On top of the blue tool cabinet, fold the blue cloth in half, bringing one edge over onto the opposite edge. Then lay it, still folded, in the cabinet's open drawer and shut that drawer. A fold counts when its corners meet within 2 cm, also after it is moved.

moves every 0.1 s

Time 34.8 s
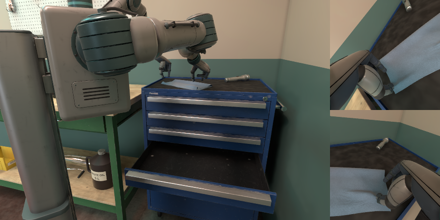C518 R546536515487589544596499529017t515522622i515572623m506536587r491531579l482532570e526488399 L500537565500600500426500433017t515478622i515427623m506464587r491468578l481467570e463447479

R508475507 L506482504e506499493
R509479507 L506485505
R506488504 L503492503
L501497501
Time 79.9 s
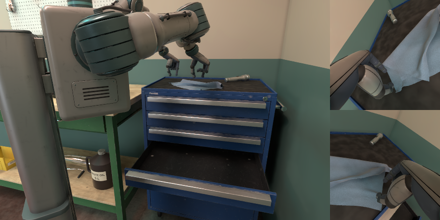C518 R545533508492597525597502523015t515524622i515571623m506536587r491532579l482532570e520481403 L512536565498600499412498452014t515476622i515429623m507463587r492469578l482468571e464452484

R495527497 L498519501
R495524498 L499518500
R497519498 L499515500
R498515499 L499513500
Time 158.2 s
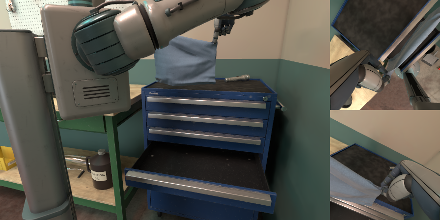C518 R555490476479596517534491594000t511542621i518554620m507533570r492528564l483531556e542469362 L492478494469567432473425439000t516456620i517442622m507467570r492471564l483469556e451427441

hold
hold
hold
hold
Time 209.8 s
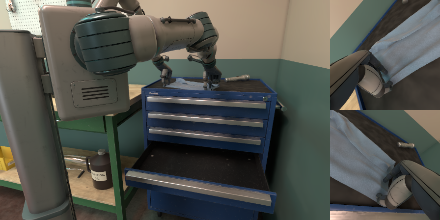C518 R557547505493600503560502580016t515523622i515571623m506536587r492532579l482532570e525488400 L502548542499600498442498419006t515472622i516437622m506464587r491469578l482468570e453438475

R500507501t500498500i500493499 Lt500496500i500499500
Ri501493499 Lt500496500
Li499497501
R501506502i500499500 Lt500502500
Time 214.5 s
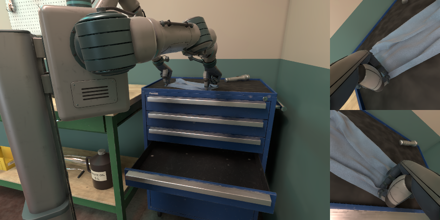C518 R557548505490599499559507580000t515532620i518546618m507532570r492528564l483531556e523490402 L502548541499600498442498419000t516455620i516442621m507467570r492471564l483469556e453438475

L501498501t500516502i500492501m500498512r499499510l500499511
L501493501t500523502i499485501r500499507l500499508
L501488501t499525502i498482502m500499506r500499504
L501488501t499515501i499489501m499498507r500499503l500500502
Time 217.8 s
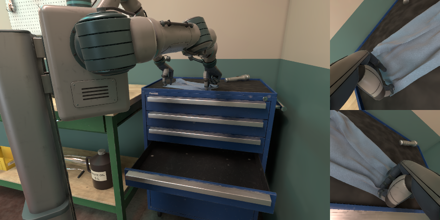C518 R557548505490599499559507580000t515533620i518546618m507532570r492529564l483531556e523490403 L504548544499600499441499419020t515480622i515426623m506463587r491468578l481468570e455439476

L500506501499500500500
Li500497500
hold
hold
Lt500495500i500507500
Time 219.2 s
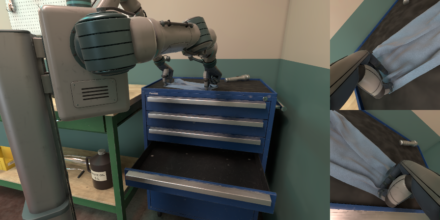C518 R557548505490599499559507580000t515533620i518546618m507532570r492529564l483531556e523490403 L504548544500600499442499419010t514475622i516436622m506463587r491468578l481468570e454439476

Li500499500
L501505501499500501500
Li500501500
L501506501i500499500
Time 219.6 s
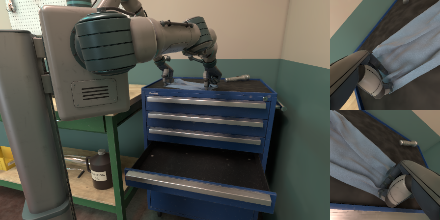C518 R557548505490599499559507580000t515533620i518546618m507532570r492529564l483531556e523490402 L504548544499600498442498419010t515475622i516436622m506463587r491468578l481468570e455440475

hold
Li500501500
Li500499500
hold
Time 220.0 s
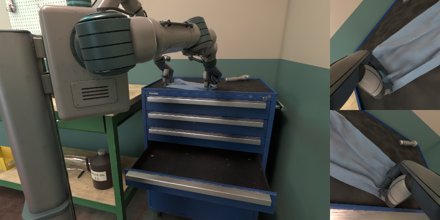C518 R557548505490599499559507580000t515533620i518546618m507532570r492529564l483531556e523490403 L504548544499600499442498419010t515475622i516437622m506463587r491468578l481468570e455440476

Li500501500
Li500499500
hold
Li500501500
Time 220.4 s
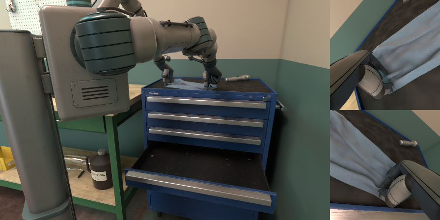C518 R557548505490599499559507580000t515533620i518546618m507532570r492529564l483531556e523490403 L504548544499600499442498419010t515475622i516436622m506463587r491468578l481468570e455440476

Li500499500
hold
Li500500501
Li500499500
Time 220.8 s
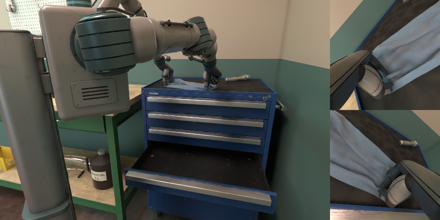C518 R557548505490599499559507580000t515533620i518546618m507532570r492529564l483531556e523490403 L504548544499600499442498419010t515475622i516437622m506463587r491468578l481468570e455440476

hold
Li500502500
Li500504499
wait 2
Li499497500
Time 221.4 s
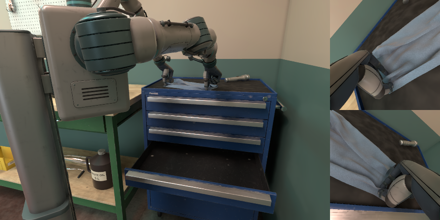C518 R557548505490599499559507580000t515533620i518546618m507532570r492529564l483531556e523490403 L504548544499600498442498419008t515475622i516440622m506463587r491468578l481468570e455440476

Li499496501
Li499494501
Lt501490498i500502500m500501498r501501498l501500500
L501506501499500501500t502477493i502515495m500502496r501501496l501501497
Lt504468488i505527490l502501496
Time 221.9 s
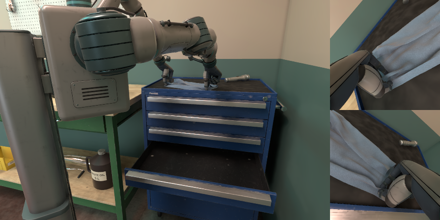C518 R557548505490599499559507580000t515533620i518546618m507532570r492529564l483531556e523490402 L504548544499600498442498419000t516467620i516442622m506464586r492469577l482468569e456440475

L500505500t503473489i505526489m500502496r500501496
L500504500m501502496r500501496l502500496
L500505500t502477490i504523489m501502496r500501496l501500496
L501506501t503477490i505524489m501501496r500501496
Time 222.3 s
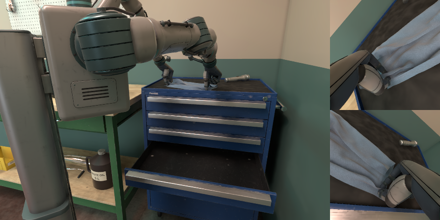C518 R557548505490599499559507580000t515533620i518546618m507532570r492529564l483531556e523490402 L504548544498600498442497419000t516460619i517446621m507467581r492470573l483469564e456440475

L501506501t503477489i505525488m500501496r500501496l501501496
Lt503476489m500501496r500501496l500500496
Lt503475488i505527487m500501496r500501496
Lm500501496r500501496l500500498
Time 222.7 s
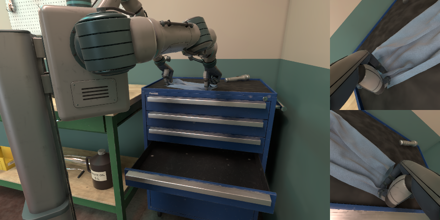C518 R557548505490599499559507580000t515533620i518546618m507532570r492529564l483531556e523490403 L504548544498600498442498419000t516459619i517445621m507467576r492471568l483469559e456440476

Lm500501496r500500496l500500498
Lm500501496r500500496
Lt503475488i505528486m500500496
L500505500r500500497
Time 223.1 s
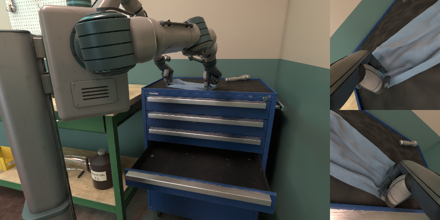C518 R557548505490599499559507580000t515533620i518546618m507532570r492529564l483531556e523490403 L504548544498600498442498419000t516458620i517444621m507468572r492472565l483469557e456440476

Lm500499498
L501506501
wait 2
R500496500501500500500 L500496500500500500500
R499485500502500499500 L498485498
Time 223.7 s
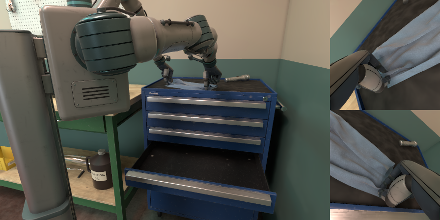C518 R557547505490599500559506580000t515533620i518546618m507532570r492529564l483531556e524489402 L504547544499600498442498419000t516457620i517443621m507467570r492472564l483469556e455439475

R498472498504499499500 L497472496501500499500
R495464495505499499500 L494465492
R494460493505498499500 L492461489498499502500
R494463493504497500500e509480483 L490463487493497505500
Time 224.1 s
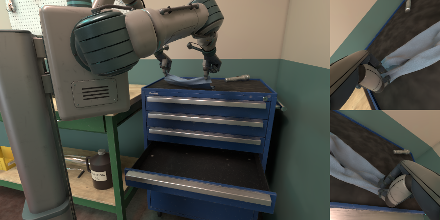C518 R555531503492599507557499582000t515533620i518546618m507532570r492529564l483531556e528478395 L501531540497600496442495418000t516457620i517443621m507467570r492472564l483469556e454433464

R495463492503495501500e509483482 L490462484489496507500
R495463491503494502500e508484481 L488463481487496508500
R493461490503494502500e506484481 L486461479486495509500
R491460489503495501500e505485482 L485460478486495509500
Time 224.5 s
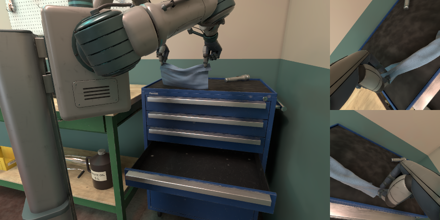C518 R552515499489599510551497586000t515533620i518546618m507532570r492529564l483531556e531471387 L495515531488597477450474418000t516457620i517443621m507467570r492472564l483469556e457430450

R491460489503495501500 L485460477486495509500
R492462490503494502500 L485462478485496509500
R492463489504494502500 L485463478485496510500
R492465488503494502500 L485465477485496510500
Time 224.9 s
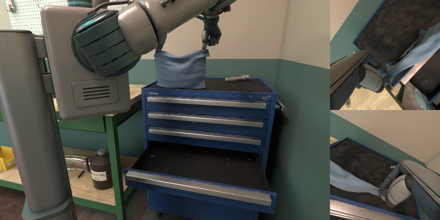C518 R548498494486598515543493590000t515533620i518546618m507532570r492529564l483531556e533465380 L489498520479587456460452422000t516457620i517443621m507467570r492472564l483469556e454429445

R491472487502495501500 L485472476487496510500e497498498
R491480486501495501500 L486480477488497510500e499499498
R491486485501495501500 L488488477489498510500e500500499
R491492485500496501500 L489493478489499510500
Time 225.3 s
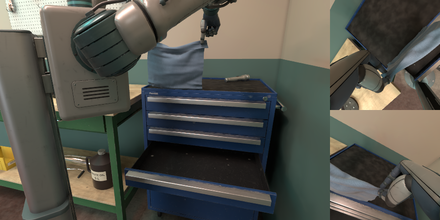C518 R544490487484597515537492593000t515533620i518546618m507532570r492529564l483531556e535461373 L483490509470575441471434430000t516457620i517443621m507467570r492472564l483469556e453428443

R491495485500496500500 L489496478490499510500
R491495486500497500500e505500485 L489496479491499509500
R493496489500498500500 L491497484493500507500
R496498493499498500500 L494499490495500504500
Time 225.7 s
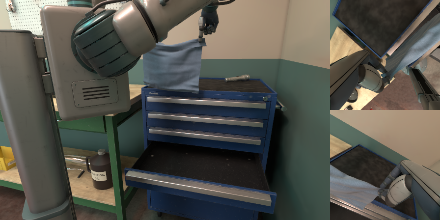C518 R541488482483597515533491594000t515533620i518546618m507532570r492529564l483531556e537461367 L479488500463564433479424438000t516457620i517443621m507467570r492472564l483469556e453428442

R498499497 L498500496
L500501499499500501500
hold
L500500500
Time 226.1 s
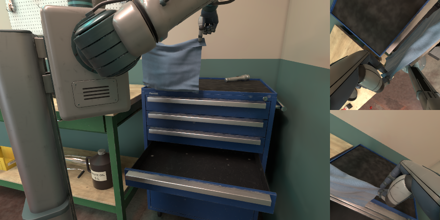C518 R541488481483598514532492594000t515533620i518546618m507532570r492529564l483531556e537460366 L478488500462563432480423440000t516457620i517443621m507467570r492472564l483469556e453428441

hold
hold
hold
hold
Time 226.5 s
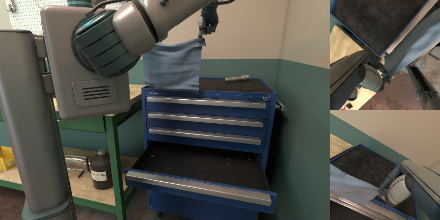C518 R541488481483598514532492594000t515533620i518546618m507532570r492529564l483531556e537460366 L478488500462563432480423440000t516457620i517443621m507467570r492472564l483469556e453428442

hold
R501509504502500500500 L501509504500498499500
R503518509503501499500 L502517510501497498500
R505523516504502499500 L504522516501496497500
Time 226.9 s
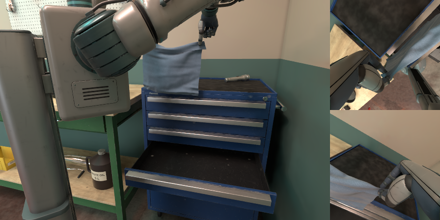C518 R542493484484597517533489594000t515533620i518546618m507532570r492529564l483531556e537462367 L479493502466564431481424438000t516457620i517443621m507467570r492472564l483469556e453428443

R507524521505502499500 L506523521503496495500
R508519524505502498500 L506518524508497493500
R509512525506503497500 L507511525513498492500
R509507525506502498500e498511519 L508506525515499492500
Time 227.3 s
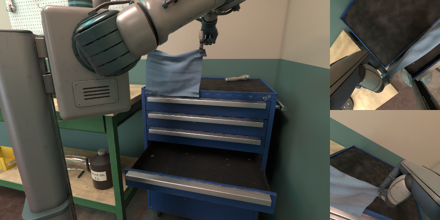C518 R545500495487596525536481591000t515533620i518546618m507532570r492529564l483531556e537465373 L482500513475575439477434428000t516457620i517443621m507467570r492472564l483469556e455429447

R510507527506502498500e497514521 L510504526516500491500
R511508528506503498500e495512521 L511505527515500492500
R510508526506503497500e495510519 L512506527514500492500
R510508524505504497500 L512508528513502493500
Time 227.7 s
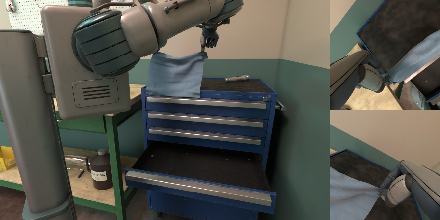C518 R549503507491594533538473588000t515533621i518546618m507532570r492529564l483531556e535471382 L486503526484589457470454416000t516457620i517443621m507467570r492472564l483469556e456430447

R510508521504504498500 L513509529512503494500
R510509520504505498500 L514511529512503495500
R510511520504505498500 L515512529512502495500e510507509
R510510519504505498500 L516512529511503495500e509507511
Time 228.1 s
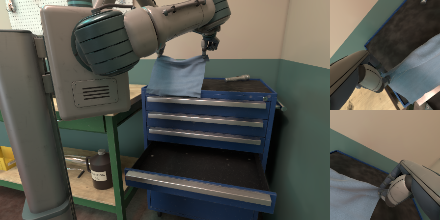C518 R553507516495592539544467584000t515533621i518546618m507532570r492529564l483531556e531475390 L492508539488596473464471411000t516457620i517443621m507467570r492472564l483469556e459432452

R510510517504505499500 L515511529511503495500e507506513
R509508514503506499500 L516511527510505495500e505506515
R509508511501506499500 L517510524508506495500
R508507507500507500500 L519509522505508496500
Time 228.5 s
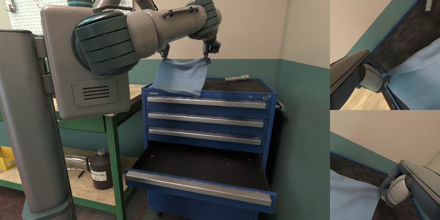C518 R557511522499591542550464579000t515533621i518546618m507532570r492529564l483531556e526479397 L499512551493599487455485412000t516457620i517444621m507467570r492472564l483469556e462435459

R507507505499508500500 L520509520503509497500
R508505503499509500500 L520509520503509497500
R507505502499508500500 L519508519503509497500
R506503501499506500500 L515506515503508498500
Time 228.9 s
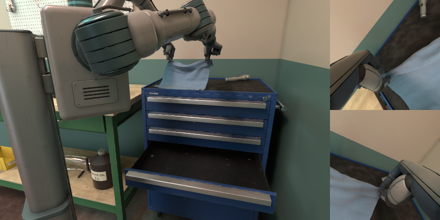C518 R561513523504591540559465573000t515533621i518546618m507532570r492529564l483531556e522480401 L507516560494599491443490418000t516457620i517444621m507467570r492472564l483469556e461439469

R504502501499505501500 L511504510502505499500
R502501500 L505502505501502499500
hold
hold
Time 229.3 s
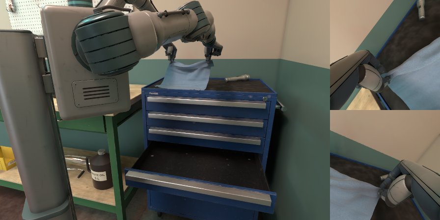C518 R561513523505592540562466571000t515533621i518546618m507532570r492529564l483531556e520480403 L509517562495600493441491420000t516457620i517444621m507467570r492472564l483469556e461441473

L500499499
hold
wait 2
L500499499
hold
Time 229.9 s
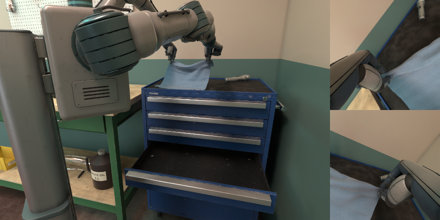C518 R561513523505592540562466571000t515533621i518546618m507532570r492529564l483531556e520480403 L509517562495600493441491420000t516457620i517444621m507467570r492472564l483469556e461441473

hold
hold
L500500500
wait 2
R504495501502501499500 L507499503499502501500
R508490502504502498500 L513498507499503501500
